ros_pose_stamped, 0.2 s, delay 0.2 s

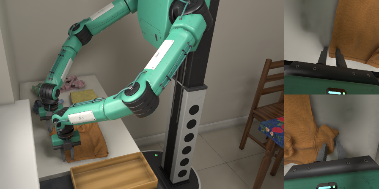R 615 -24 798, 0 0 -100, 100 1 0, 27. L 582 201 794, -1 0 -100, -100 0 1, 24. Base. Camera 679 1141 1633, -36 -80 -49, -92 38 7
right_pose: {position: {x: 0.6150, y: -0.0235, z: 0.7976}, orientation: {x: 0.704, y: 0.710, z: 0.000, w: 0.001}}
right_gripper: {position: 0.0269}
left_pose: {position: {x: 0.5818, y: 0.2015, z: 0.7940}, orientation: {x: 0.707, y: -0.707, z: -0.003, w: 0.002}}
left_gripper: {position: 0.0240}
base: {forward: 0.0000, left: 0.0000, turn_left: 0.000}

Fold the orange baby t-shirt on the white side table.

right_pose: {position: {x: 0.6155, y: -0.0233, z: 0.7930}, orientation: {x: 0.704, y: 0.711, z: 0.001, w: 0.001}}
right_gripper: {position: 0.0209}
left_pose: {position: {x: 0.5816, y: 0.2021, z: 0.7911}, orientation: {x: 0.707, y: -0.707, z: -0.003, w: 0.002}}
left_gripper: {position: 0.0179}
